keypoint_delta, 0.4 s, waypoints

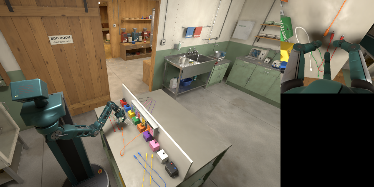R -175 979 930, 0 100 0, -97 0 -23, 36, tips 0 -26 152, 23 13 152, -23 13 152. Base. Camera 1943, 2 56 83, 100 -3 0

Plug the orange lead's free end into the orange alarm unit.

R510591489496501498504501502t500500500i500500500m500500500 B500500500
